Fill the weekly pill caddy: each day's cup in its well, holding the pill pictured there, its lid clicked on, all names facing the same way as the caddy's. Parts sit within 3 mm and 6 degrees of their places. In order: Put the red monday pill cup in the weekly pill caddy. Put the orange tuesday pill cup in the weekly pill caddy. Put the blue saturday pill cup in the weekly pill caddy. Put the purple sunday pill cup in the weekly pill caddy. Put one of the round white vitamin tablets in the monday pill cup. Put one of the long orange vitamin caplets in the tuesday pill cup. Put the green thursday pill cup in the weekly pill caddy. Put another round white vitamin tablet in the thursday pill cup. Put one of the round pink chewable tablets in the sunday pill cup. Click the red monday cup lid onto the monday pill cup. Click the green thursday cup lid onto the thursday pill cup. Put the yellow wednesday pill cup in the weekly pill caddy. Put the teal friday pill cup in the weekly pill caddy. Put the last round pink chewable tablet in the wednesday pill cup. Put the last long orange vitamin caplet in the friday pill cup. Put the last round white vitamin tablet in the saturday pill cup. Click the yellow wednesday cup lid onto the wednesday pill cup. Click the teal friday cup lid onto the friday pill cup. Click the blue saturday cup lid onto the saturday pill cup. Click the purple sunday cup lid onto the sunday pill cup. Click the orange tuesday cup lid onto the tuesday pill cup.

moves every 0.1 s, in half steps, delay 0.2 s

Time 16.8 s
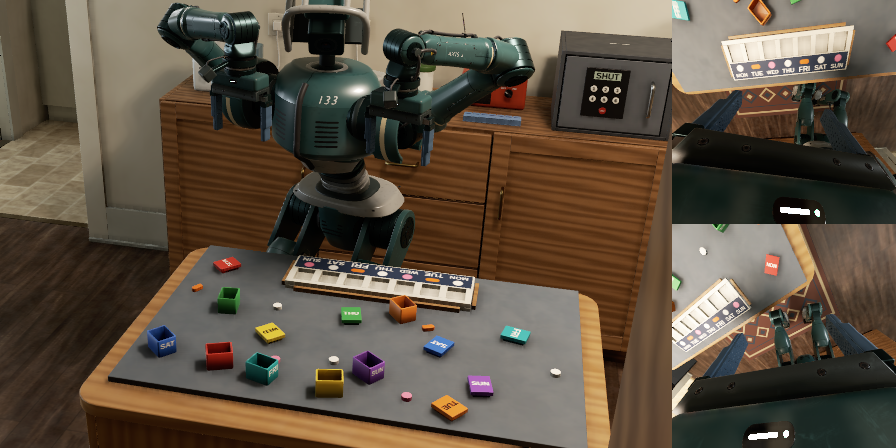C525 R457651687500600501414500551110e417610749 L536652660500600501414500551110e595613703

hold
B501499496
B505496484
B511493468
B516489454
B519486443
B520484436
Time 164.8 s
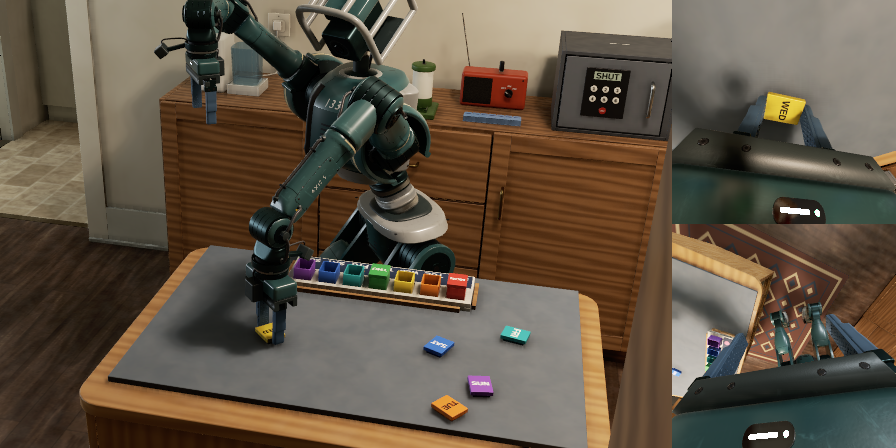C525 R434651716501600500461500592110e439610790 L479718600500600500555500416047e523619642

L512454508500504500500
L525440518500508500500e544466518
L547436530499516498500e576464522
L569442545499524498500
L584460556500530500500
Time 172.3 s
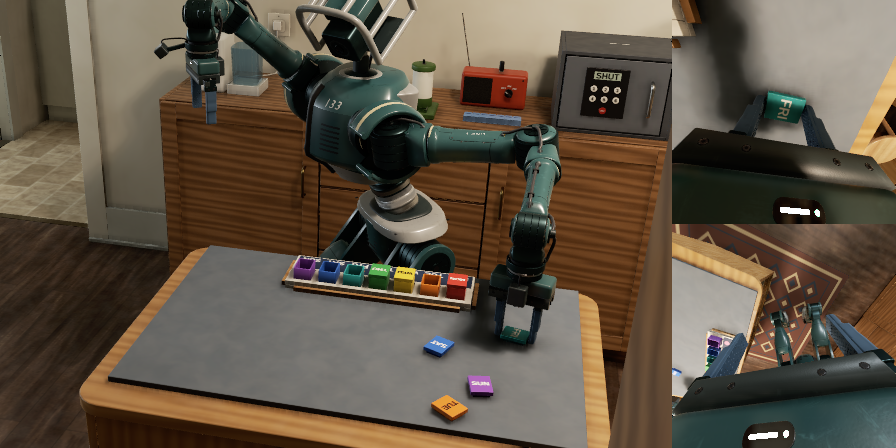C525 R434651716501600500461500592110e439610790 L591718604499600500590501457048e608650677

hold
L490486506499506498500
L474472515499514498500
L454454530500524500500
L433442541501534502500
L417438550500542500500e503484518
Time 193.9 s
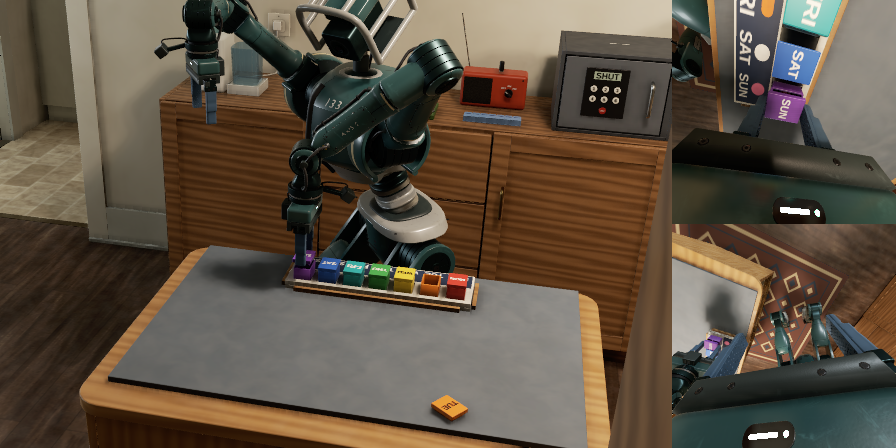C525 R434651716501600500461500592110e439609790 L491706654500600500480500402047e550604655

L500514500e484496502
L500514500e483492505
L500514500e484494502
L502516499e483498501
L502518499e484500498
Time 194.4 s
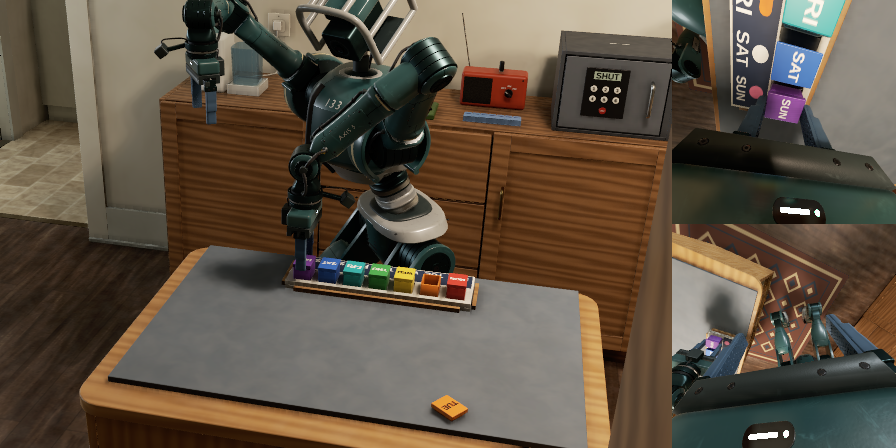C525 R434651717501600500461500592110e439609790 L491709654500600499479499402047e547603655

L502518499e486502497
hold
hold
hold
L502512499
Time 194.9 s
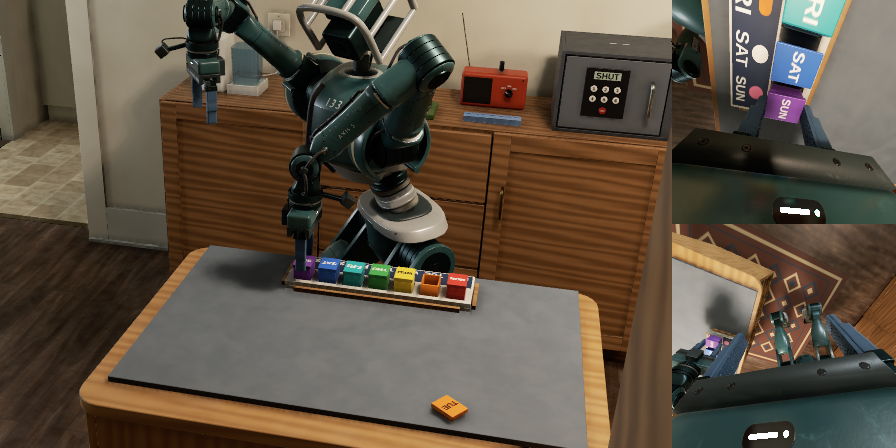C525 R434651717501600500461500592110e439609790 L491709654500600500479500402047e546602656

L502508499
L502504499
L502502499500500500510
hold
L500502500
hold
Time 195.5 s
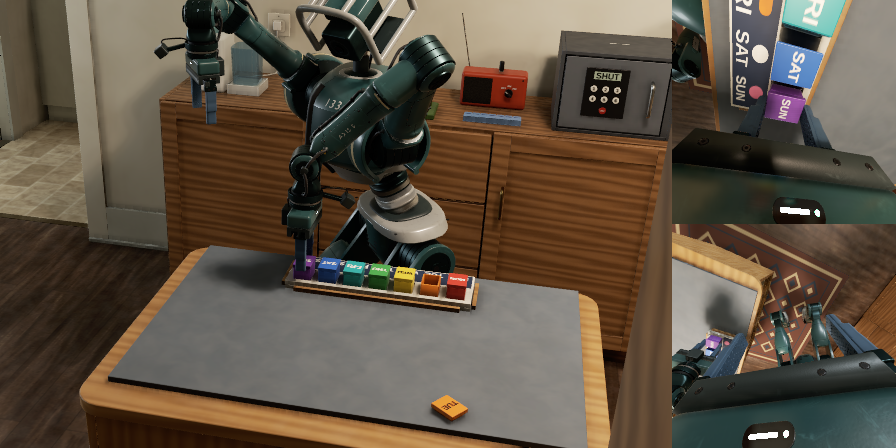C525 R434651717501600500461500592110e439610790 L491709654500600500480500402052e547603656

hold
hold
L500486500e516506498
L501472497e533512495
L501464487500496500500e536510498
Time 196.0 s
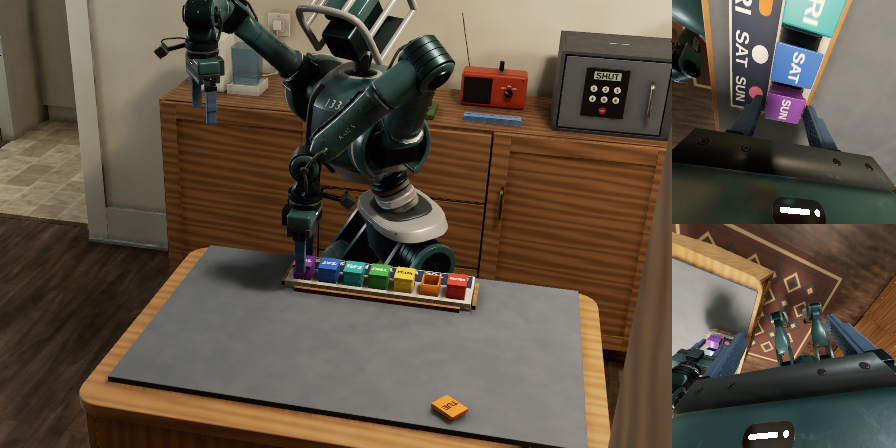C525 R434651716501600500461500592110e439609790 L492709654500600500480500402057e548603656

L503462471500492500503
L503474445500484500500
L504488420500476500500
L504498401499472498500
L505500392500468500500
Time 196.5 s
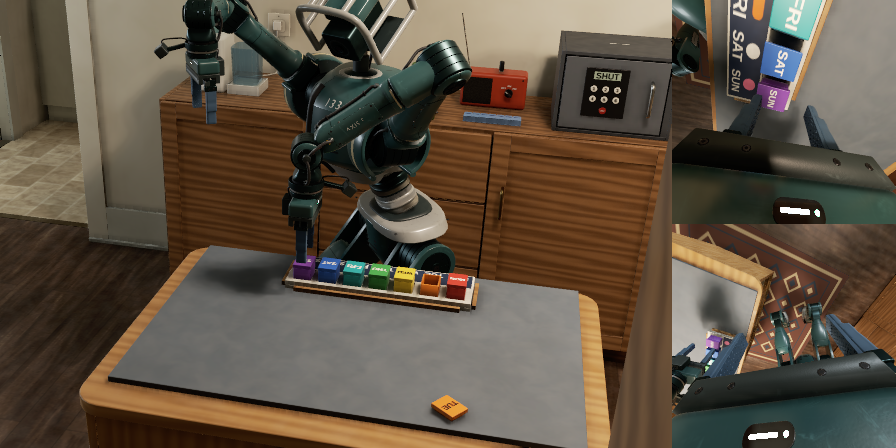C525 R434651717501600500461500592110e439609790 L492700645500600500489500401060e555606654

L506500385500466500500
L506500385500468500500
L505500387500468500500
L504500386498468501500e469526472
L504500386498466501500
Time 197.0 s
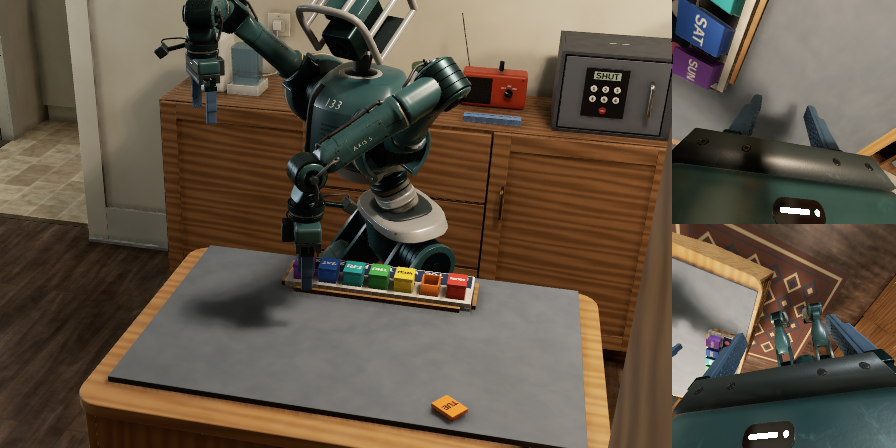C525 R434651716501600500461500592110e439609790 L493700615500600501519501402060e552613646

L505500387497468499500
L503500384498468501500
L503502388500468500500
L504506396500468500500
L504512410498474501500
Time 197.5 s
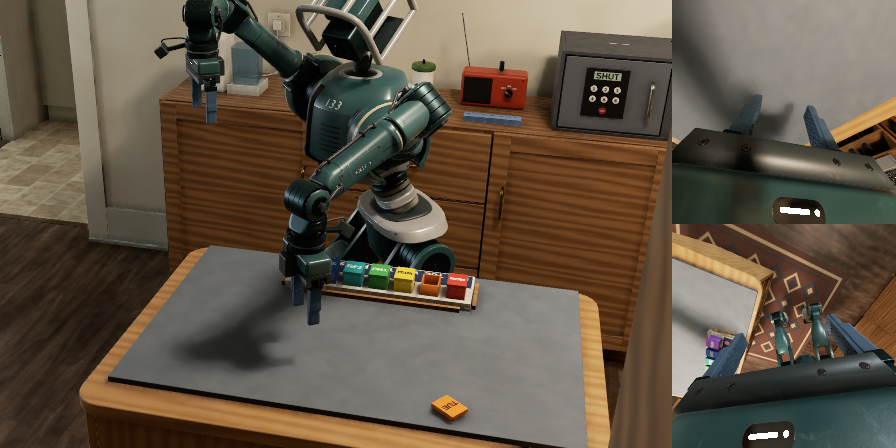C525 R434651716501600500461500592110e439609790 L495700584500600501548501412060e540625637

L501514435498482501500
L500514459498488501500
L498508479
hold
hold
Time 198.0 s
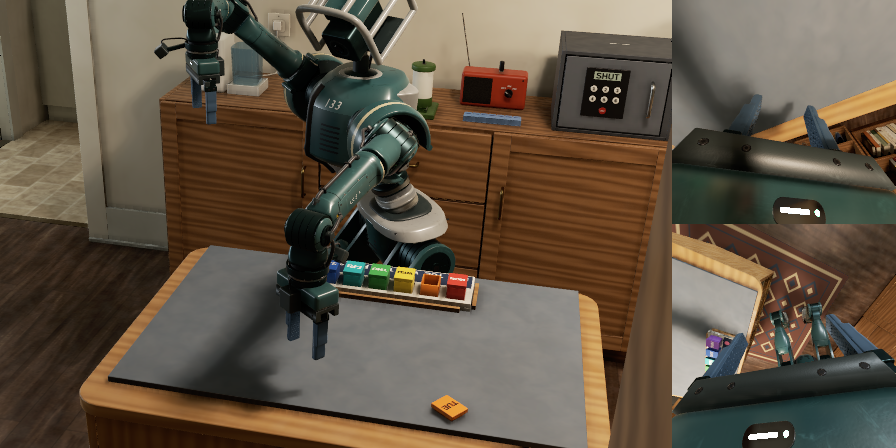C525 R434651716501600500461500592110e439610790 L496703566500600500564500423060e528637632

hold
hold
B496503500
B489509500
B481516500
B473522501
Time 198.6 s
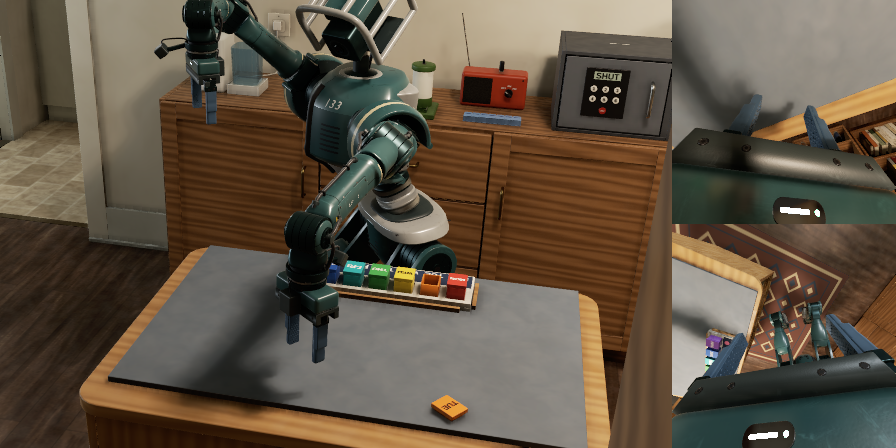C525 R435651716501600500461500592110e441610789 L497703565500600500564500423060e530637632

B468526501
B463530501
B460533500
B459534500
B458534501
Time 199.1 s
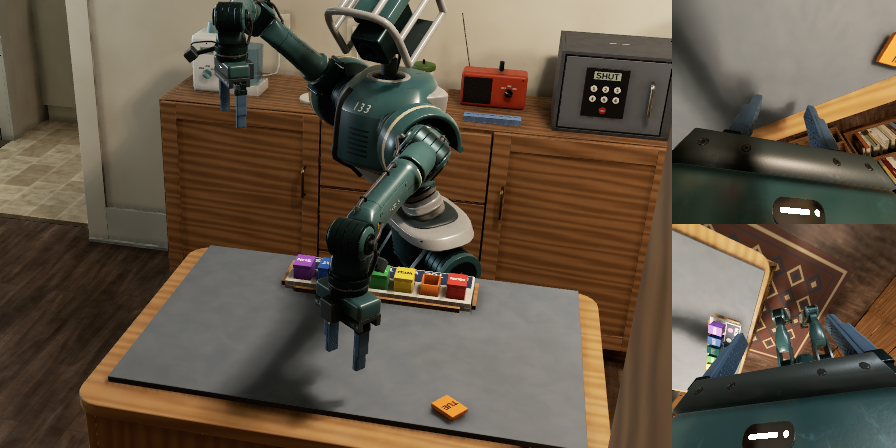C525 R456651710501600500461500592110e463610782 L518703559500600500564500423060e553637625

B460532501
B464529501
B470526500
B475521500
B482515500
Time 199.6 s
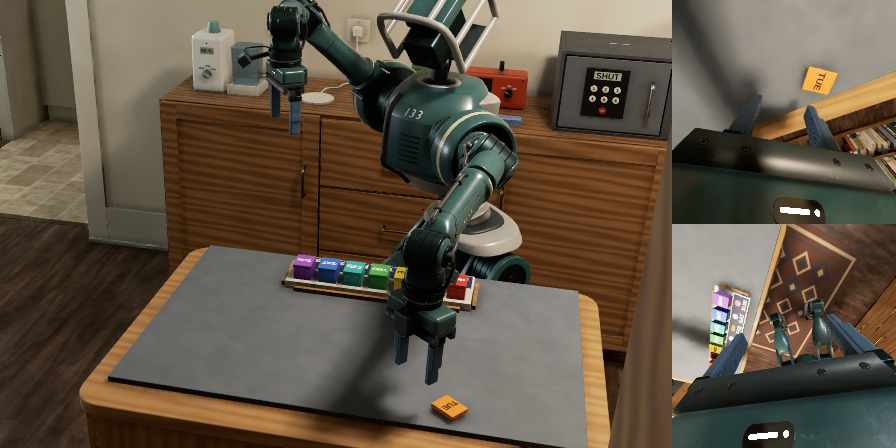C525 R483651702501600500461500592110e489610774 L546703551500600500564500423060e579637617

B490508501
hold
hold
hold
hold
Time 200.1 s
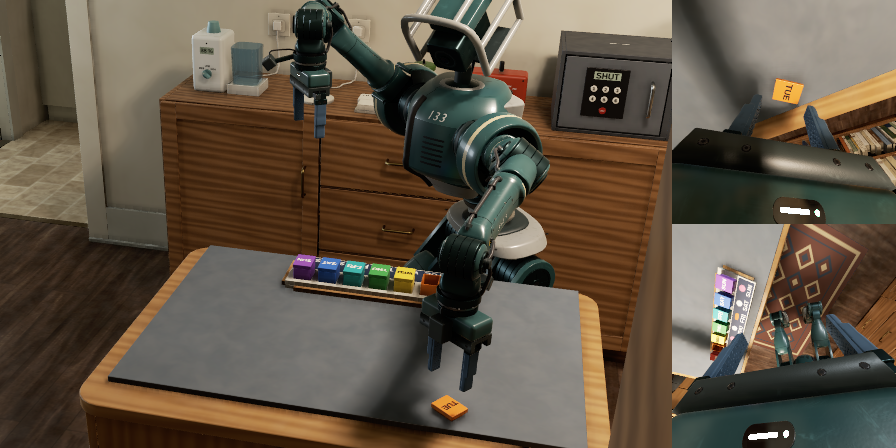C525 R492651699501600500461500592110e495610772 L554703548500600500564500423060e586637615

hold
L505510496
L508524494
L507538495
L501544497
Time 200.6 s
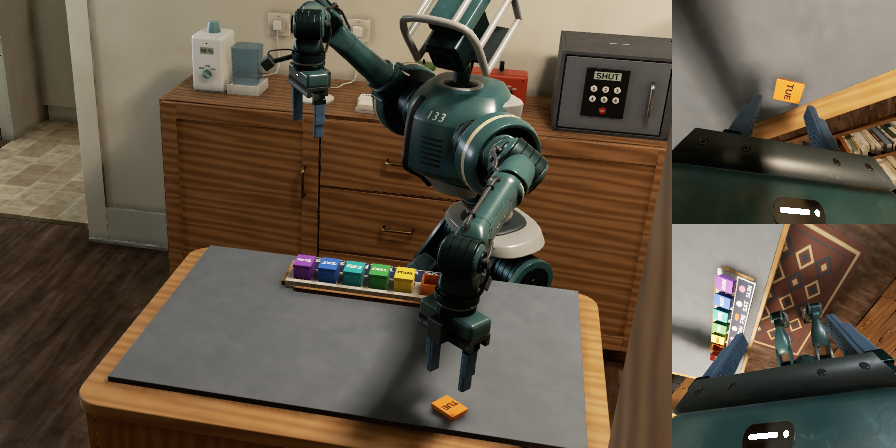C525 R491651699501600500461500592110e495610772 L554705548500600500564500423060e586639615

L500544500
L500540500
L500530500
L499520498
hold
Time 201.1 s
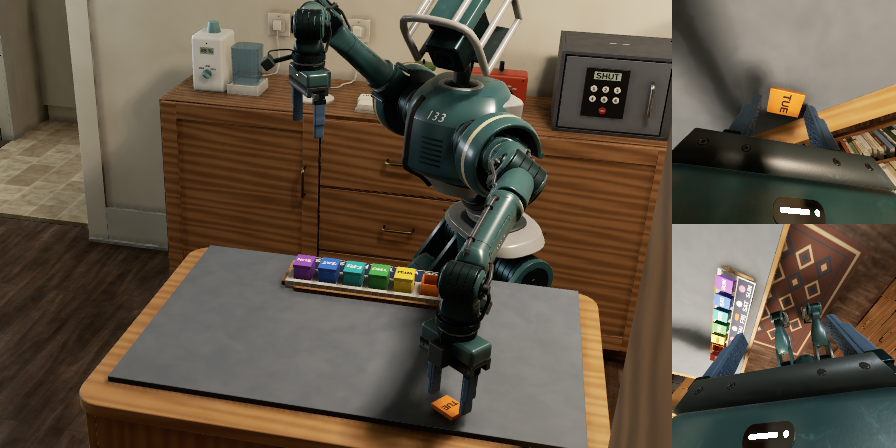C525 R491651699501600500461500592110e495610772 L555716547500600500564500423060e585643614

L500502500
L500500500500500500479
hold
hold
hold
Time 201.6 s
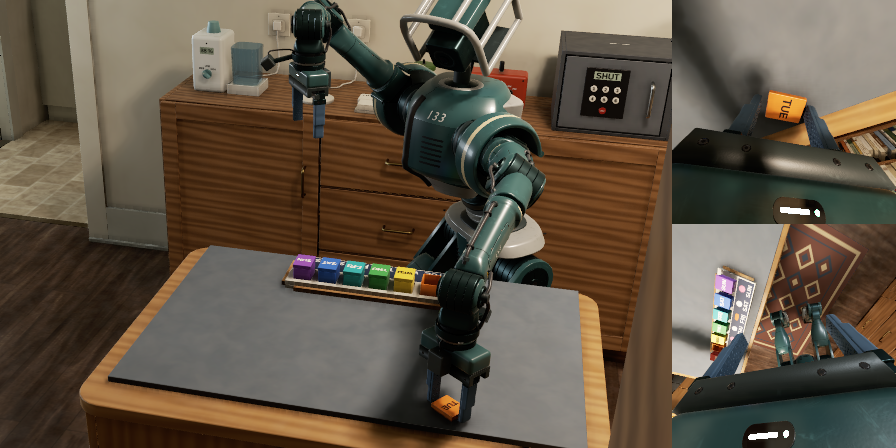C525 R491651699501600500461500592110e495610772 L555718547500600500564500423051e585644614

hold
hold
L500486500
L501470502
L500452515500504500500
L500444530500510500500
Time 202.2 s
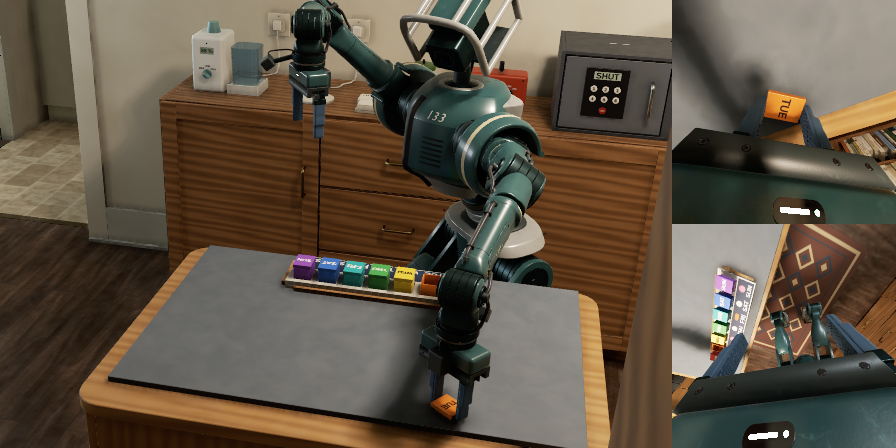C525 R491651699501600500461500592110e495610772 L555716547500600500564500423047e585642614

L501446554500516500500e552434522
L502456573500520500500e562430528
L500468593500524500500
L498484609500530500500
L500496619502534499500
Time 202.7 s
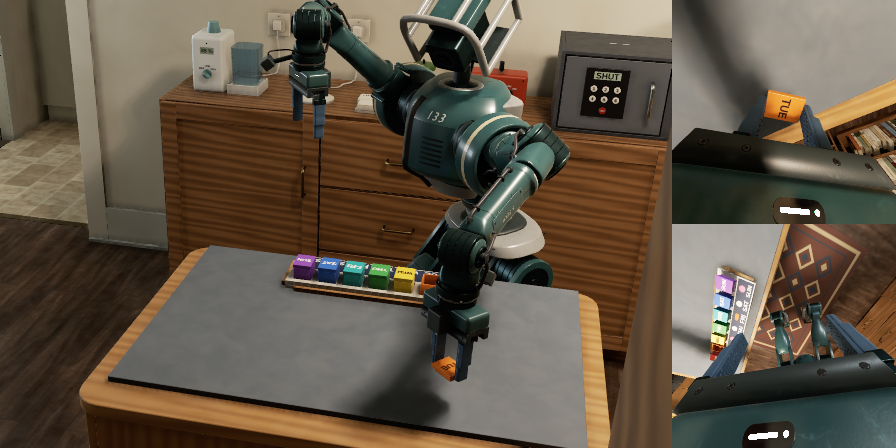C525 R491651699501600500461500592110e495610772 L555703561499600499553500415047e600626620

L500500619502534499500e546456537
L499500622502534499500
L497500623502534499500
L496500621502532499500
L499502622502534499500
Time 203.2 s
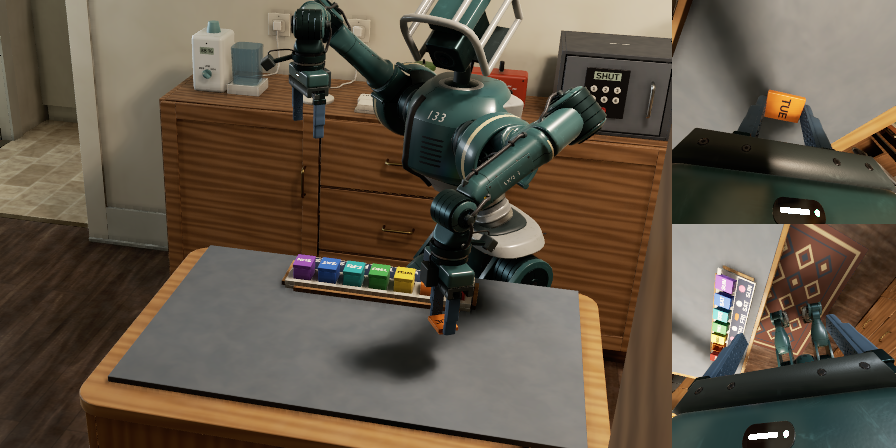C525 R491651699501600500461500592110e495609772 L555702593500600500524500403047e614614630

L498500620500534500500
L497500618501532502500e509474531
L497504612502530499500
L497510603502528499500
L498514579502522499500
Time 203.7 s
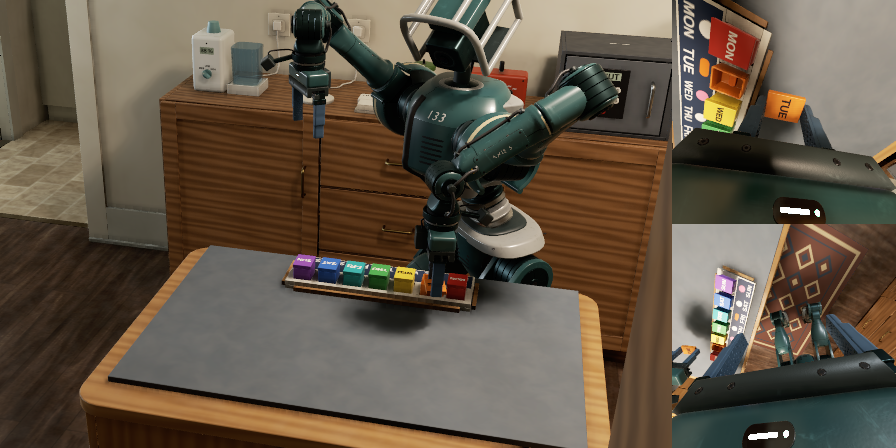C525 R491651699501600500461500592110e495610772 L555702626499600500494500400047e617606639

L499516550503514501500
L499512524503508501500
L499504509
hold
hold
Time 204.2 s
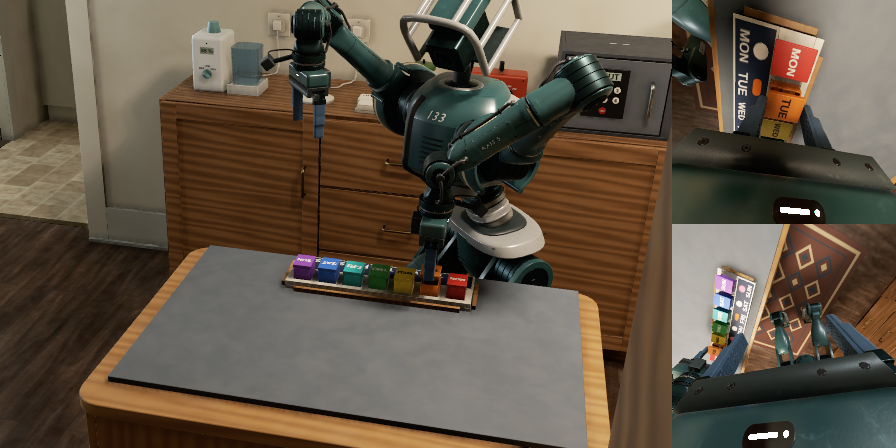C525 R491651699501600500461500592110e495610772 L554705641499600501479501402047e615605639

L499502498497500499500e488490507
L501506497e483484511
L502510499e484488509
L502514499e484492504
L500514500e482492503
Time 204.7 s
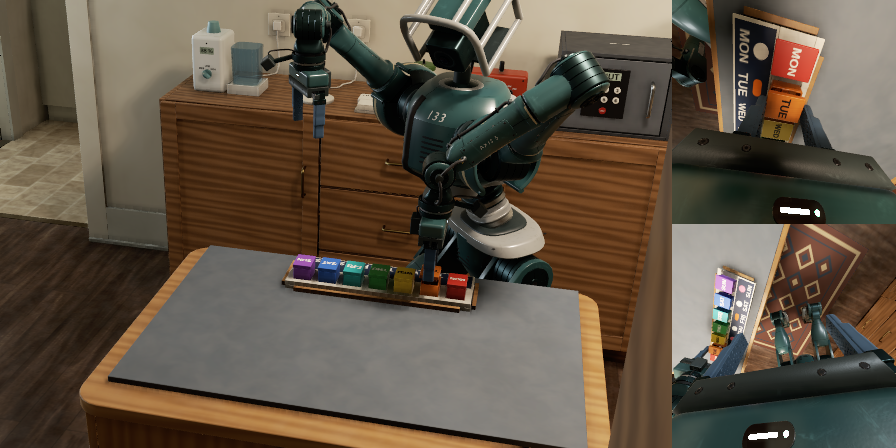C525 R491651699501600500461500592110e495610772 L554706641500600500479500402047e613603641

L500514500e481492501
L500514500e483494501
L500514500e483496501
L500516500e482496499
L500518500
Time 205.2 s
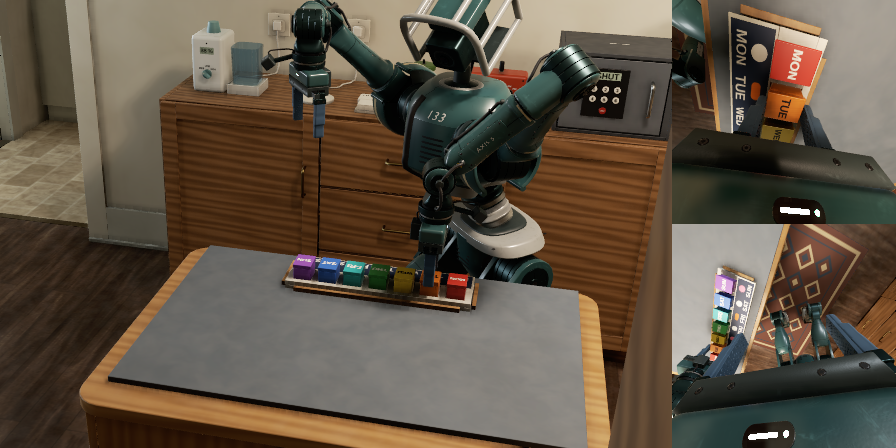C525 R492651699501600500460500592110e495610772 L555708641500600500479499402047e609601642

hold
hold
hold
L499512498
L500506500
L500502500
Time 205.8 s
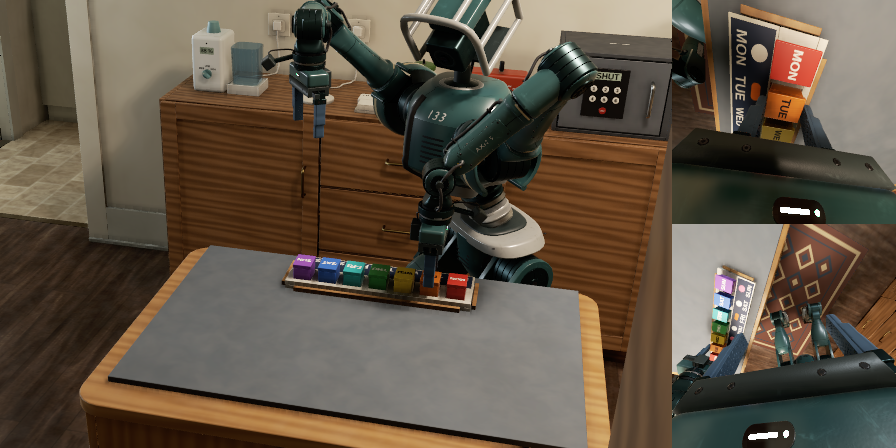C525 R492651699501600500461500592110e495610772 L555709641500600500479500402047e608601642

L500500500498500501510e507504495
L499500498498500501509e507506495
Le502502499
L500500500
hold
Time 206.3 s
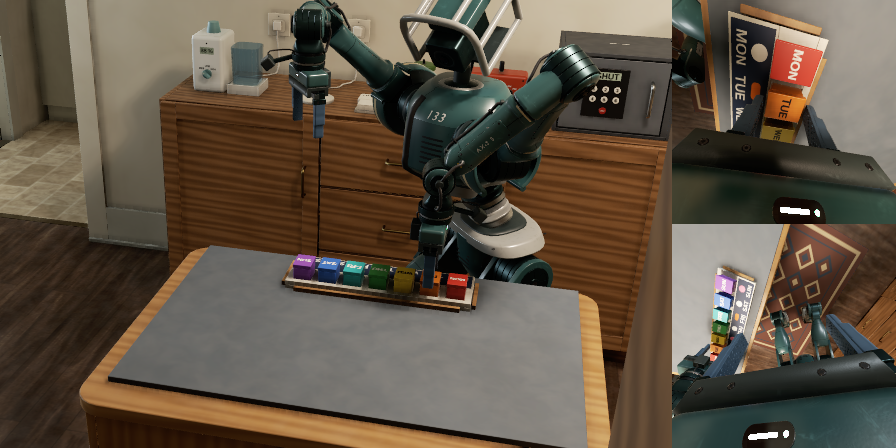C525 R491651699501600500461500592110e495610772 L555709640499600499479499402056e610602641

hold
hold
L500488500
L500476500500500500519
L500456500e545512503
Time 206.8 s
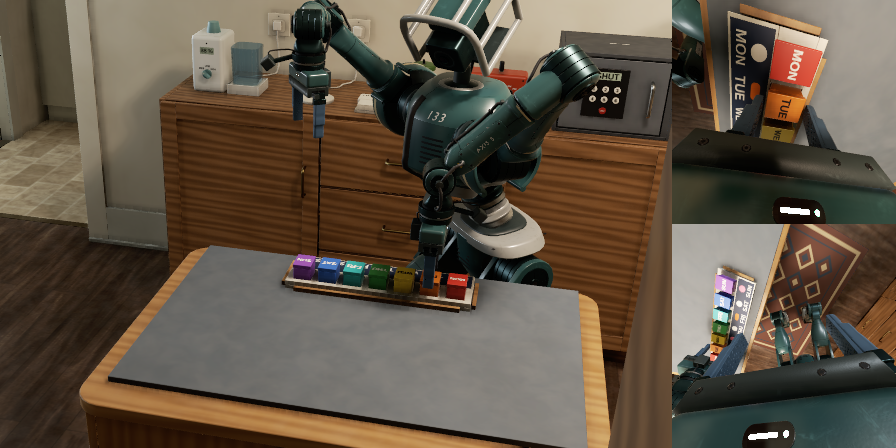C525 R491651699501600500461500592110e495610772 L555708641500600499479499402056e610602642

L500442500e556516505
L500434500e551514509
L500432500e545518503
L500438500e534514503
L499448498
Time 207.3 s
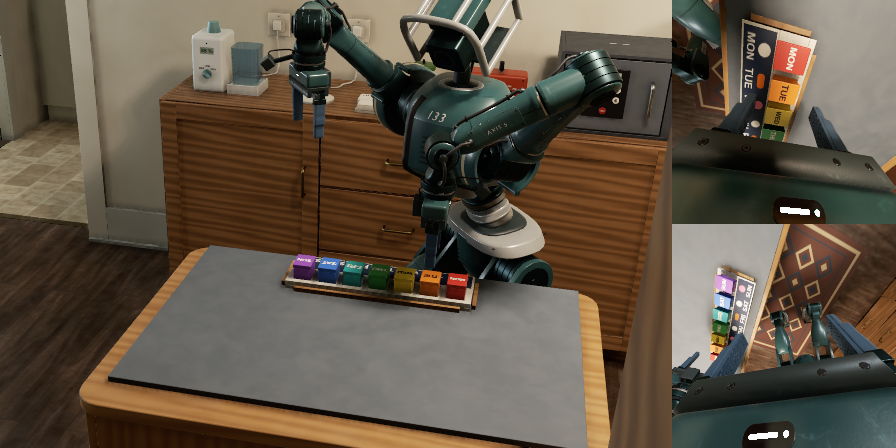C525 R491651699501600500460500592110e495609772 L554692641499600499479499402075e623605644

L500470500
hold
L500500500
hold
hold
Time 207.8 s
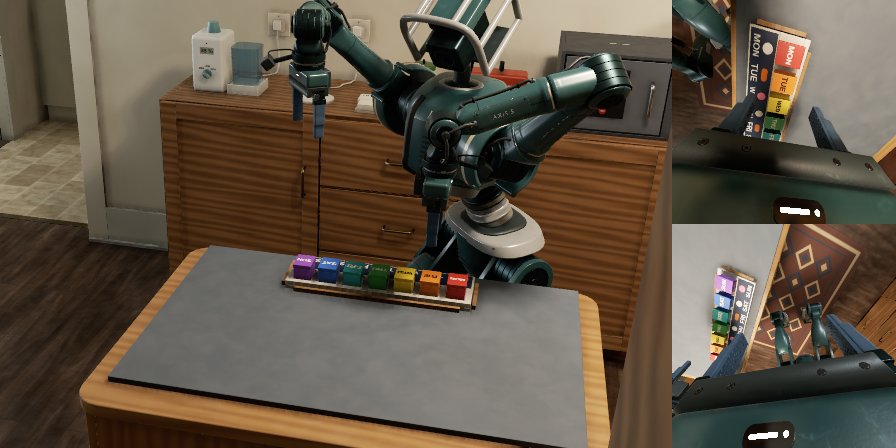C525 R491651699501600500461500592110e495609772 L554685640499600499479499402075e626606645

hold
hold
hold
hold
hold
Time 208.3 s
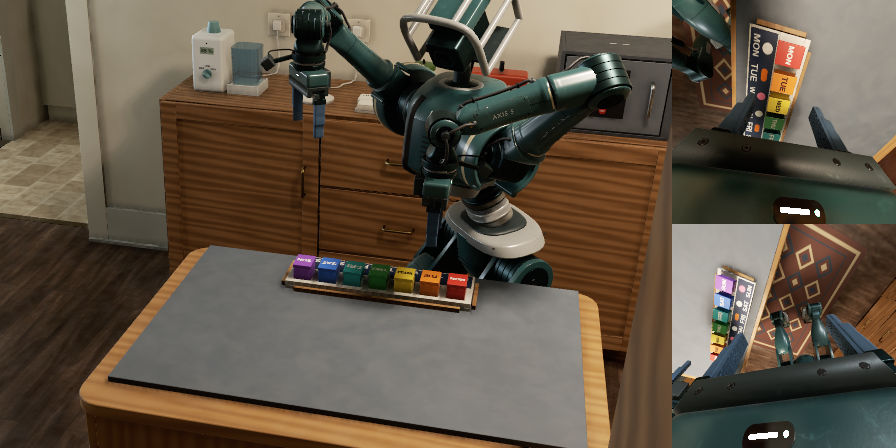C525 R491651699501600500461500592110e495609772 L554685640499600499479499402075e626606645

hold
hold
hold
hold
hold
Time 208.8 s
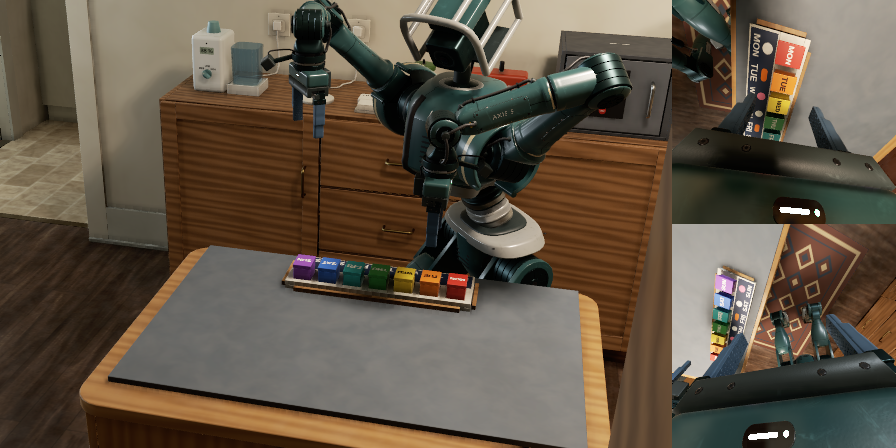C525 R491651699501600500461500592110e495609772 L554685640499600499479499402075e626606645

done
